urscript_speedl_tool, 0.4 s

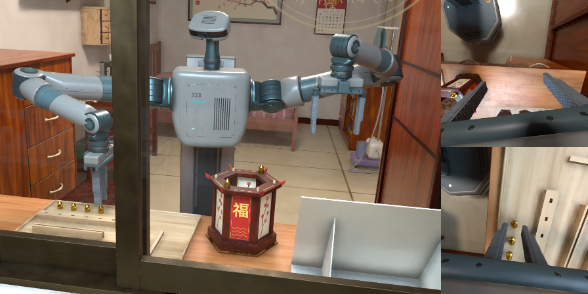R -369 597 1377, 0 100 0, -14 0 -99, 32. L 374 333 1378, 0 100 0, 100 0 5, 128. Base. Camera 655, 1 28 96, 100 -4 0

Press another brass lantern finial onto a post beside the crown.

speedl(in_tool([0.001, -0.001, 0.023, 0.00, 0.00, 0.00]), a=5) # right
rq_move(191) # right
speedl(in_tool([-0.001, 0.001, 0.001, 0.00, 0.00, 0.00]), a=5) # left
rq_move(0) # left
set_base([0.000, 0.000, 0.000])
